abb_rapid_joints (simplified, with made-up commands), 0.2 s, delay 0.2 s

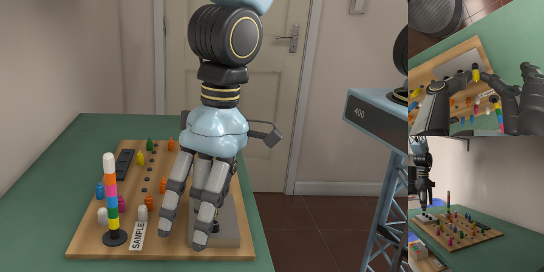R joints 4 26 18 129 -16 25 -24, 549 106 89, 3 3 -100, 63 77 4, 13, tips 0 -19 175, 30 102 173, 0 17 178, -30 101 174. Torso joints 505. Camera 679 599 425, -20 -90 -39, -98 21 3
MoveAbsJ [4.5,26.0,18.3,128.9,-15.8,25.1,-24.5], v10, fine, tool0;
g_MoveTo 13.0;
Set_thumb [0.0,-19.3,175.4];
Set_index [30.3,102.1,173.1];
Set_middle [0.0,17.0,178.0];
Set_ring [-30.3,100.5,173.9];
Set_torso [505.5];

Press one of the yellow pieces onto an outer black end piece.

MoveAbsJ [3.5,26.0,17.8,129.3,-15.8,25.1,-23.2], v20, fine, tool0;
g_MoveTo 0.0;
Set_thumb [0.0,-11.7,172.9];
Set_index [30.3,96.3,176.0];
Set_middle [0.0,5.4,173.6];
Set_ring [-30.3,94.2,176.3];
